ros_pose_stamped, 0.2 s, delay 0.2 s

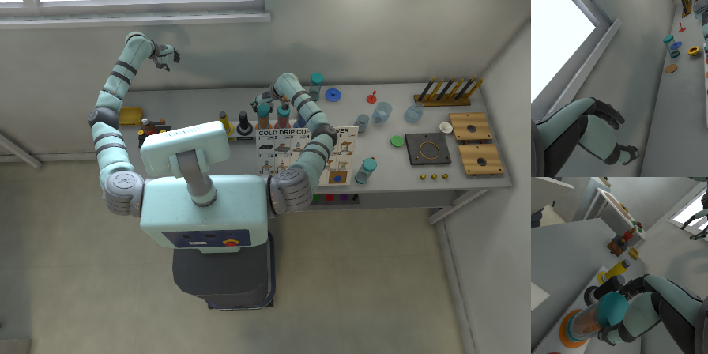R 543 -163 182, 0 -1 -100, 14 99 -1, 53, tips 12 8 105, 18 73 105, 3 73 105. L 651 195 359, 0 0 -100, -83 56 0, 40, tips 13 -13 105, 18 -66 105, 4 -65 105. Base. Camera -308 -159 1419, 40 0 -92, -3 -100 -1
right_pose: {position: {x: 0.5433, y: -0.1630, z: 0.1817}, orientation: {x: -0.071, y: -0.997, z: 0.004, w: 0.001}}
right_gripper: {position: 0.0529}
right_thumb: {thumb_x: 0.0123, thumb_y: 0.0076, thumb_z: 0.1048}
right_index: {index_x: 0.0180, index_y: 0.0732, index_z: 0.1051}
right_middle: {middle_x: 0.0030, middle_y: 0.0729, middle_z: 0.1050}
left_pose: {position: {x: 0.6514, y: 0.1948, z: 0.3588}, orientation: {x: -0.470, y: 0.883, z: 0.000, w: 0.000}}
left_gripper: {position: 0.0400}
left_thumb: {thumb_x: 0.0127, thumb_y: -0.0128, thumb_z: 0.1045}
left_index: {index_x: 0.0180, index_y: -0.0657, index_z: 0.1050}
left_middle: {middle_x: 0.0037, middle_y: -0.0652, middle_z: 0.1051}
base: {forward: 0.0000, left: 0.0000, turn_left: 0.000}

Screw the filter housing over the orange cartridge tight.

right_pose: {position: {x: 0.5411, y: -0.1623, z: 0.1810}, orientation: {x: -0.452, y: -0.892, z: 0.003, w: 0.001}}
right_gripper: {position: 0.0382}
right_thumb: {thumb_x: 0.0132, thumb_y: 0.0219, thumb_z: 0.1038}
right_index: {index_x: 0.0175, index_y: 0.0630, index_z: 0.1045}
right_middle: {middle_x: 0.0032, middle_y: 0.0669, middle_z: 0.1042}
left_pose: {position: {x: 0.6511, y: 0.1944, z: 0.3590}, orientation: {x: -0.470, y: 0.883, z: 0.000, w: 0.001}}
left_gripper: {position: 0.0402}
left_thumb: {thumb_x: 0.0128, thumb_y: -0.0126, thumb_z: 0.1046}
left_index: {index_x: 0.0181, index_y: -0.0656, index_z: 0.1059}
left_middle: {middle_x: 0.0037, middle_y: -0.0653, middle_z: 0.1051}
base: {forward: 0.0001, left: 0.0001, turn_left: 0.000}
